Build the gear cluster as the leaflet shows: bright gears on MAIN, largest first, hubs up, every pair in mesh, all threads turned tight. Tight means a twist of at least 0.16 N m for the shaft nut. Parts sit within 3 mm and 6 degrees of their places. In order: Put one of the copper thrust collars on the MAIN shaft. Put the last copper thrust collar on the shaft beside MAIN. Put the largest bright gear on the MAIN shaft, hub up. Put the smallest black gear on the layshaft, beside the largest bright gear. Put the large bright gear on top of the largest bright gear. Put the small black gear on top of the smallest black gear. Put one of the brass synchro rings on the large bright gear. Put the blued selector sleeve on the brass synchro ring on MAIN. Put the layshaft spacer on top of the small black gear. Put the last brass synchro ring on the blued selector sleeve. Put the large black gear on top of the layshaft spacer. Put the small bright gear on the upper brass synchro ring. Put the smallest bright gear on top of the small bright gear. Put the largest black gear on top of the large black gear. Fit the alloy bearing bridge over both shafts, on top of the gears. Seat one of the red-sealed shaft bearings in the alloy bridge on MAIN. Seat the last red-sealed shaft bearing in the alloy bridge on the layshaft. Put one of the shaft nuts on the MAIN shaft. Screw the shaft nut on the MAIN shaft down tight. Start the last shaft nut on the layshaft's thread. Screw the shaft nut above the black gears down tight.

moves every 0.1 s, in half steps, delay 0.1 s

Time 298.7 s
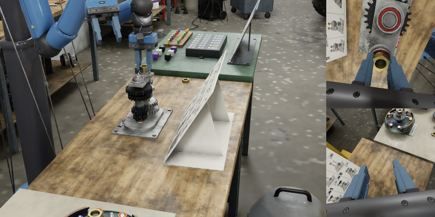C525 R461581553525568431406500467048e398600615 L482628622500600500403500525029e438588686

hold
hold
L498500501500548500500
L498500501500598500500
L498500501500614500500
L498500501500614500500
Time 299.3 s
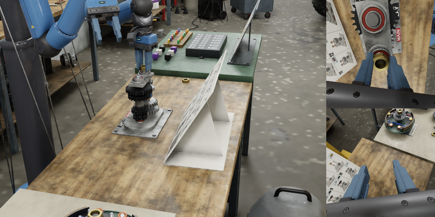C525 R461581553525568431406500467048e398600615 L482628622500600500433500574029e438588686

L498500501500616500500
L498500501500616500500
L498500501500614500500
L498500501500614500500
L498500501500616500500
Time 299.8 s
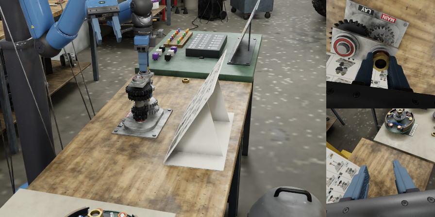C525 R461581553525568431406500467048e398600615 L482628622500600500524500597029e438588686

L498500501500616500500
L498500501500616500500
L498500501500616500500
L498500501500614500500
L498500501500614500500
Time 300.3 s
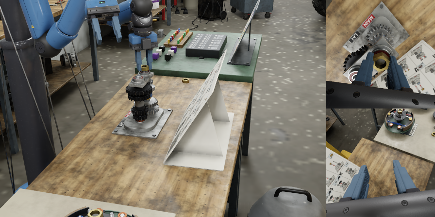C525 R461581553525568431406500467048e398600615 L482628622500600500597500524029e438588686

L498500501500616500500
L498500501500616500500
L498500501500614500500
L498500501500614500500
L498500501500616500500
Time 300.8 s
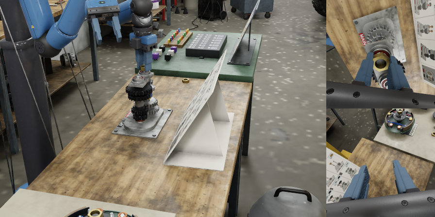C525 R461581553525568431406500467048e398600615 L482628622500600500566500425029e438588686

L498500501500616500500
L498500501500614500500
L498500501500614500500
L498500501500616500500
L498500501500608500513
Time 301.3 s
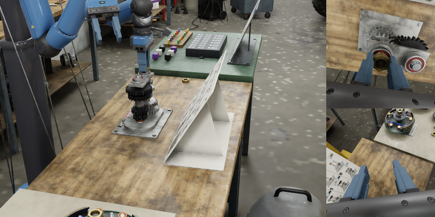C525 R461581553525568431406500467048e398600615 L482628622500600500464500407029e438588686

L498500501500566500500
L498500501500524500500
hold
hold
hold
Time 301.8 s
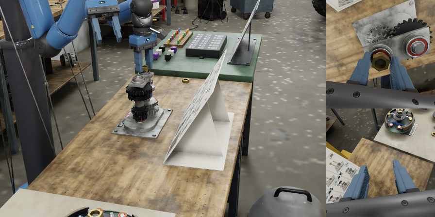C525 R461581553525568431406500467048e398600615 L482629622500600500429500429042e438588686

L500498500500490500500
L500498500500450500500
L500500500500408500500
L500500500500390500500
L500500500500386500500
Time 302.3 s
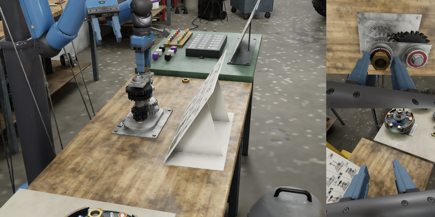C525 R461581553525568431406500467048e398600615 L482629622500600500469500405042e438588686

L500498500500384500500
L500498500500384500500
L500500500500384500500
L500500500500386500500
L501500502500386500500
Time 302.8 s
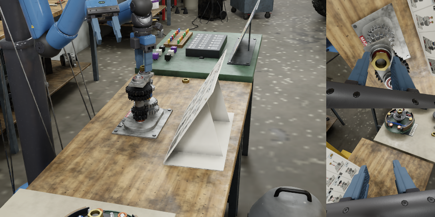C525 R461581553525568431406500467048e398600615 L482629622500600500570500429042e438588686

L500498500500384500500
L500500500500384500500
L500500500500386500500
L498500501500386500500
L498498501500386500500
